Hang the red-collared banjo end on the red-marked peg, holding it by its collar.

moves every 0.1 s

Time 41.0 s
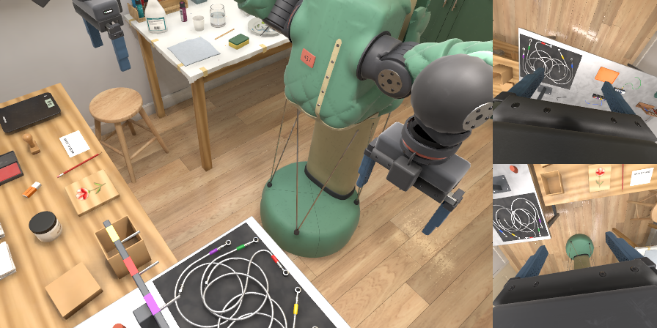C548 R434603417500600500433500575110e431568542 L564616331500600500567500425110e682571378

R500499502 L500498502500500500460
L498503504500502500460
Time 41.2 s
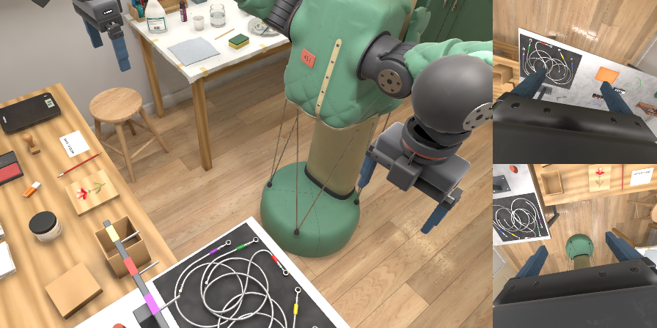C548 R434603417500600500433500575110e431568542 L564616331500600500567500425094e682571378

L495510506500506500460
L491519509500510500460
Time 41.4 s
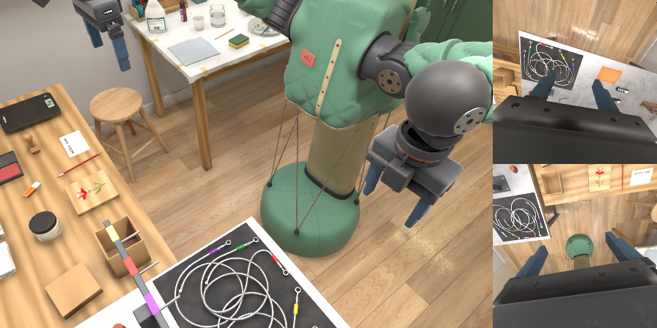C548 R434603417500600500433500575110e431568542 L562620332500600500562500422070e681572377

L488526512500514500462
L485531515500517500500
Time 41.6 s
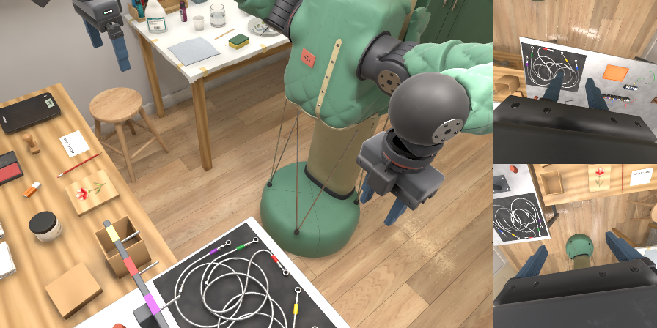C548 R434603417500600500433500575110e431568542 L560626334500600500553500415033e680574375

L484534516500518500500
L484536516500519500500
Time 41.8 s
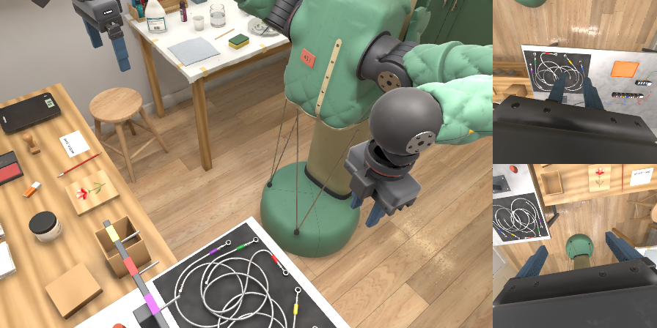C548 R434603417500600500433500575110e431568542 L556634337501600500541500409032e679576373

L483536516500519501500
L484534516500518501500
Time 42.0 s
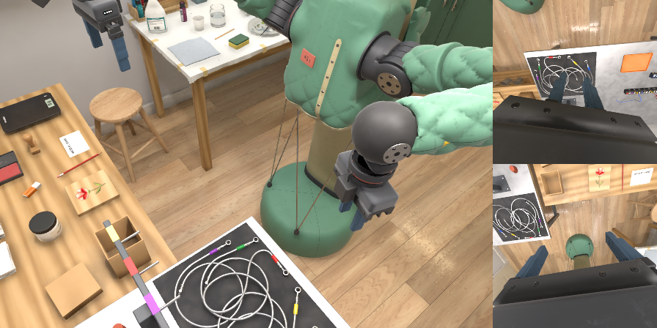C548 R434603417500600500433500575110e431568542 L553642340500600500529500404032e676578370

R501498502 L484535516500519500500
L484535516500519500500
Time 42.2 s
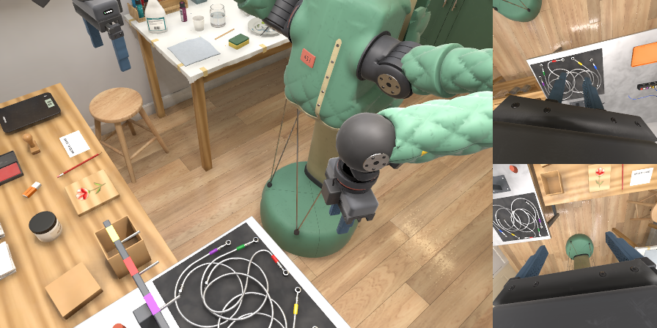C548 R434603417500600500433500575110e431568542 L549650343501600500515500401032e674579368

L483535516500518501500
L483536516500519501500
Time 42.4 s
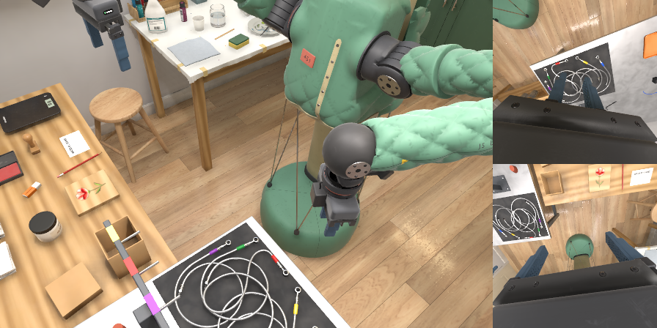C548 R434603417500600500433500575110e431568542 L546657346500600500502500400032e670580366

L484535516500519501500
L484535516500519500500
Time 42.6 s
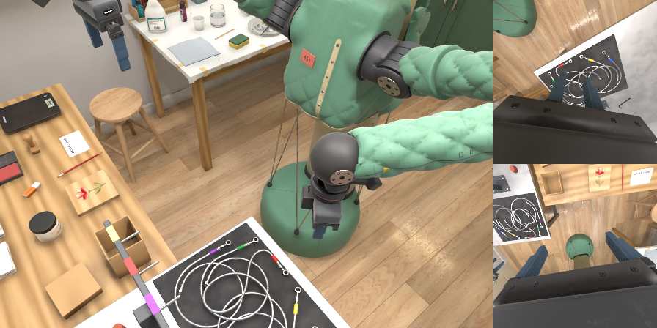C548 R434603417500600500433500575110e431568542 L542665350500600500488500401032e666581363

L484536515500518500500
L484537515500519500500
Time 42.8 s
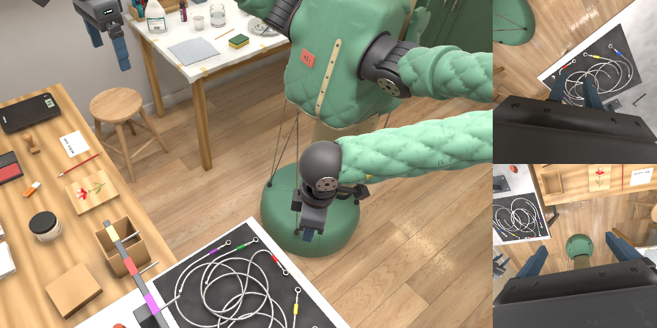C548 R434603417500600500433500575110e431568542 L539673352501600500474501403032e661582361

L485536515500519501500
L485536514500519501500
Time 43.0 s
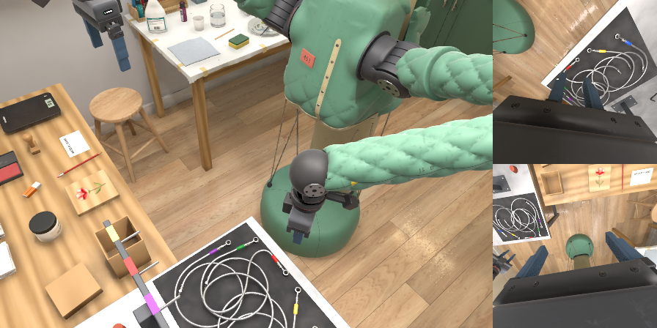C548 R434603417500600500433500575110e431568542 L536681355500600500461500408032e656583358

L486536513500518501500
L486538514500519501500
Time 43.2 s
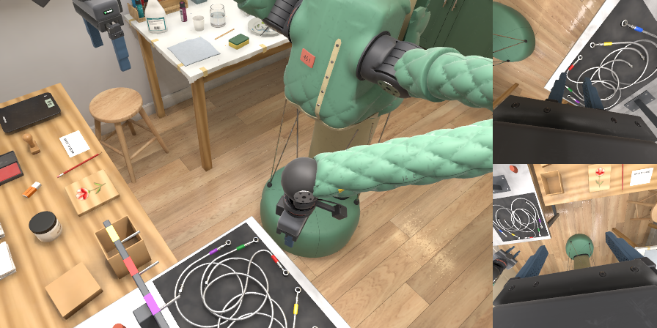C548 R434603417500600500433500575110e431568542 L533689358500600500449500414032e651585356

L487537513500519500500
L488539512500519500500
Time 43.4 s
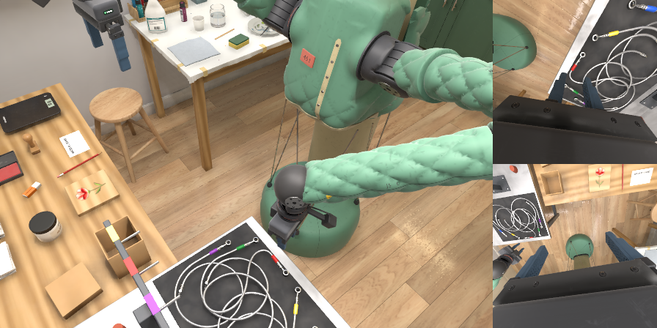C548 R434603417500600500433500575110e431568542 L530698360501600501437501422032e645587354

L489539510499518501500e469517486
L491537509500517501500e472519487
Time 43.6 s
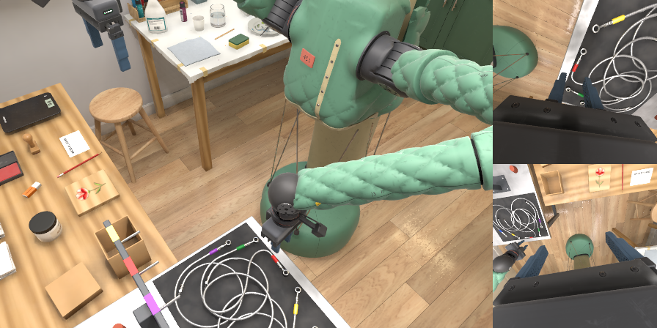C548 R434603417500600500433500575110e431568542 L527706362500600500428500431032e639590351

L494534507500516501500
L497529505500514500500
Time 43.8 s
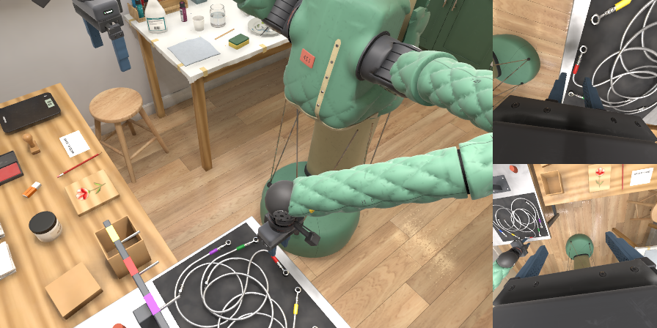C548 R434603417500600500433500575110e431568542 L526714363500600500420500440032e635593349

L498519503500510500500
L499510502500505500500
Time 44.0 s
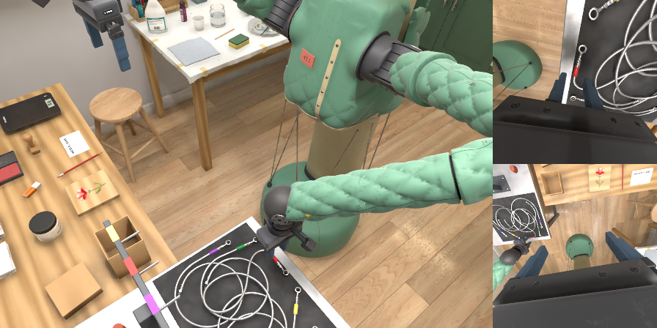C548 R434603417500600500433500575110e431568542 L526718363500600501416501445032e633595348

L500504502499502501500
hold
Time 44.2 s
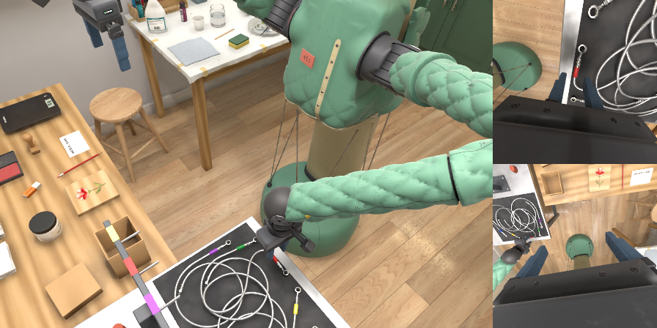C548 R434603417500600500433500575110e431568543 L526719364500600500416500446032e632595348

L501498501500500500500
hold
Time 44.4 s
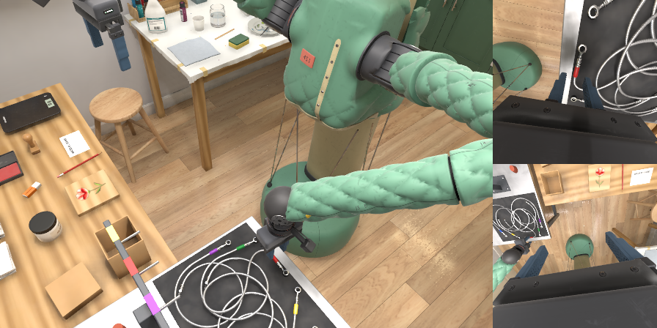C548 R434603417500600500433500575110e431568543 L526718364500600500416500446032e632595348

hold
hold
hold
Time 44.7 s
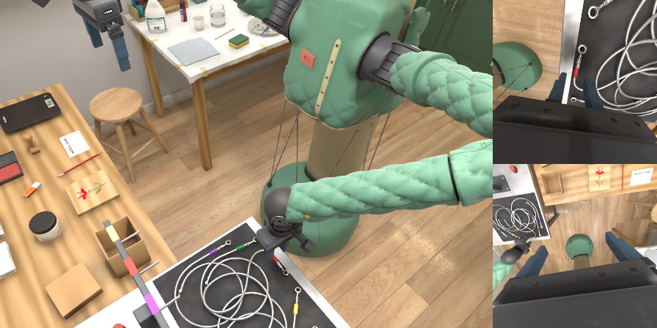C548 R434603417500600500433500575110e431568542 L526718363500600500416500446032e632595348

hold
L501497502
L501497503
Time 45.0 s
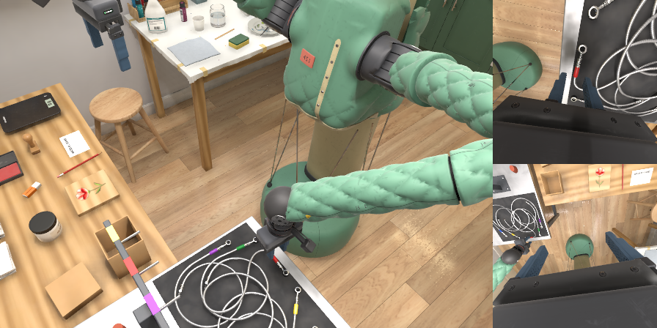C548 R434603417500600500433500575110e431568542 L526718364500600500416500446032e632595348

hold
L500498501
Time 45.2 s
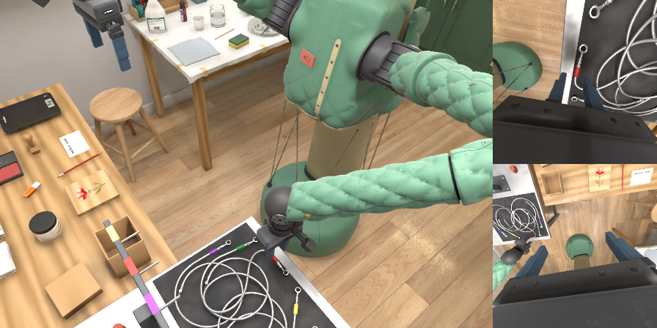C548 R434603417500600500433500575110e431568542 L526718364500600500416500446032e632595348

hold
L500499501
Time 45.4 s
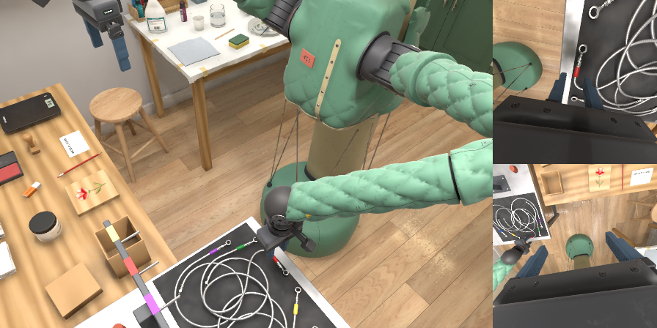C548 R434603417500600500433500575110e431568542 L526718364500600500416500446032e632595348

L499505501
L499511500
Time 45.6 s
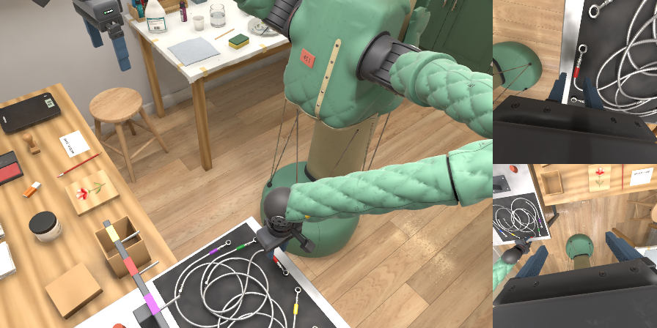C548 R434603417500600500433500575110e431568542 L526720364500600500416500446032e632595348

L499517500
L499519500499501500500
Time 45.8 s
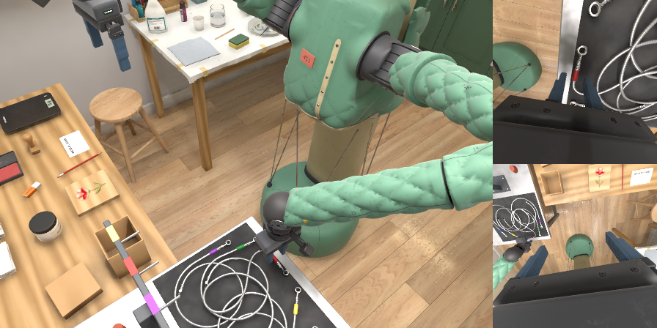C548 R434603417500600500433500575110e431568542 L526724363500600500416500446032e630597347

L499516501
L499509502
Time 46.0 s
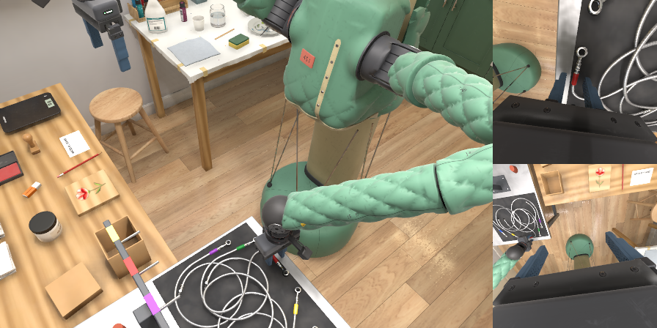C548 R434603416500600500433500575110e431568542 L525727363500600500416500446032e628598347

L500504502
hold
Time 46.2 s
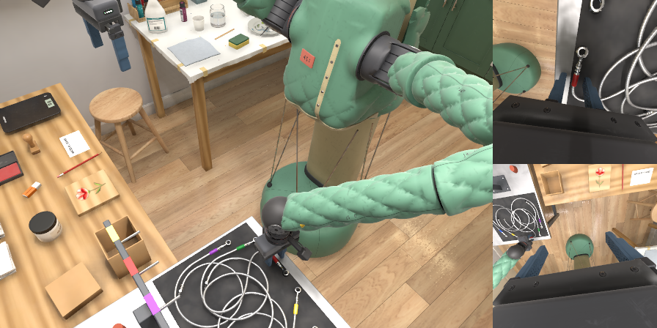C548 R434603417500600500433500575110e431568542 L525728363500600500416500446032e627598346

L501499501
L500499501500500500468
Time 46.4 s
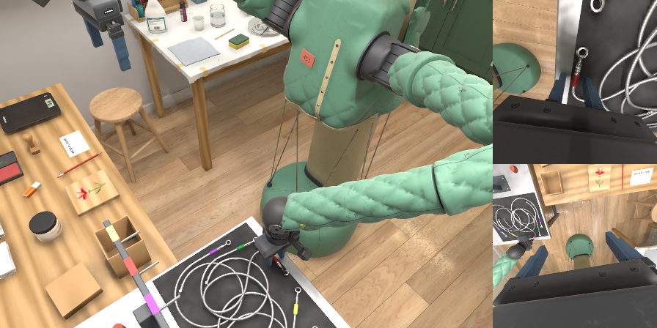C548 R434603417500600500433500575110e431568542 L525728363500600500415500447032e627598346

hold
hold
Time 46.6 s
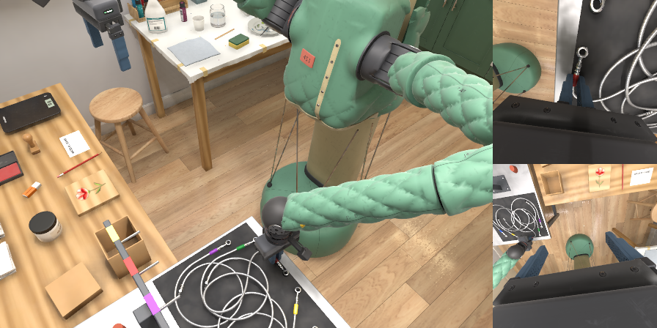C548 R434603417500600500433500575110e431568542 L525728363500600500416500446009e627598346

hold
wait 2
L500491501
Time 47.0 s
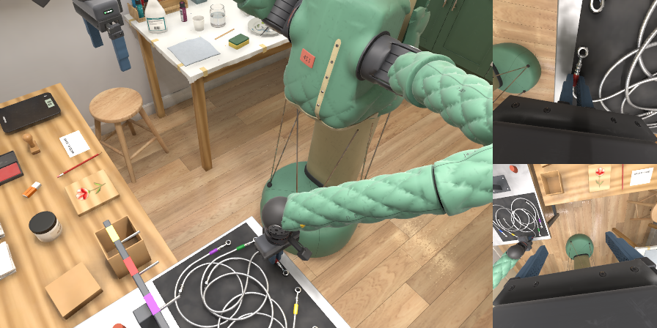C548 R434603417500600500433500575110e431568542 L525728363500600500416500447009e627598346

L501482500
L502471498499500502500
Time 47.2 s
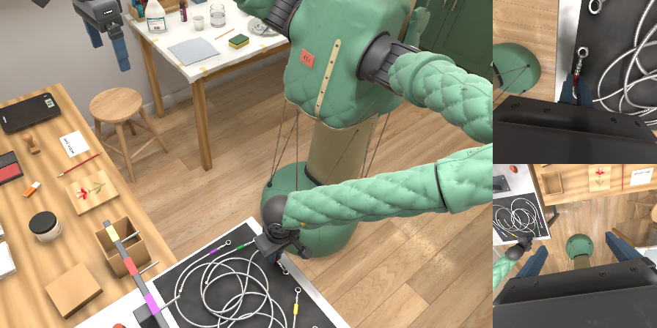C548 R434603416500600500433500575110e431568542 L525725363500600500416500446009e628597347

L504462495497500503500
L507454489495500506500e533493507
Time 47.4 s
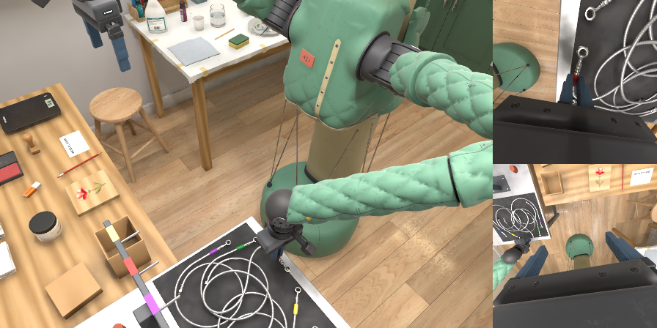C548 R434603417500600500433500575110e431568542 L526718362498600498416497447009e634594349

L509449483493500509500e544497508
L511447479492500511500e549501510
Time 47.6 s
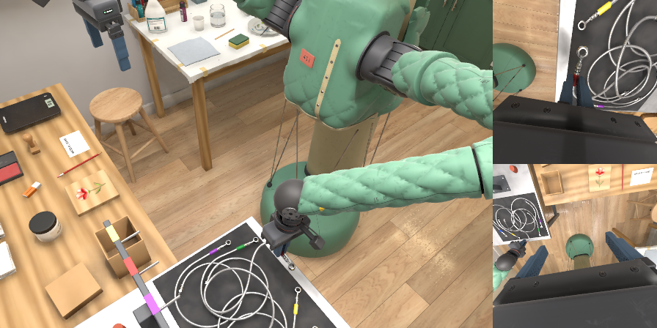C548 R434603417500600500433500575110e431568542 L528707358491599494416489447009e645594351

L511448477491500511500e547503511
L510449477490501510500e543506511
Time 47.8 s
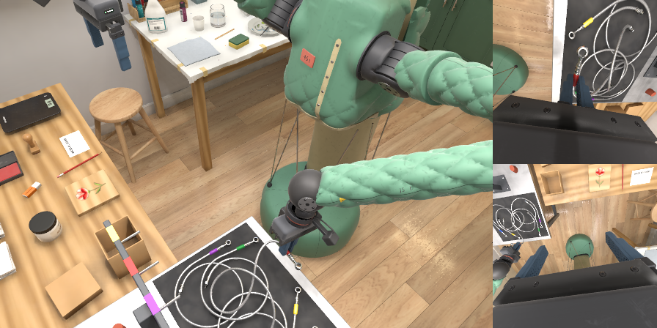C548 R434603417500600500433500575110e431568543 L530697353483598488417479448009e657594353

L508446476489504510500
L505449477488507509500
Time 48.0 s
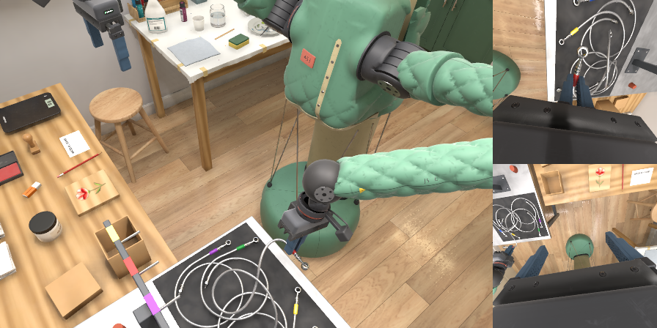C548 R434603417500600500433500575110e431568542 L532686348475595481418469452009e666596356

L502451477486510508500
L498457479486512505500
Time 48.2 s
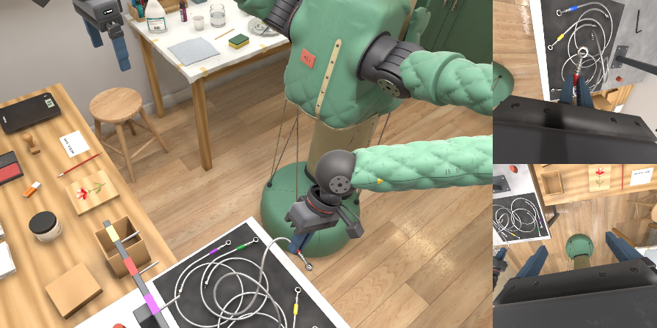C548 R434603417500600500433500575110e431568542 L532676343468591474417460461009e674598358

L495464482486513503500
R499499502 L493471486487514502500
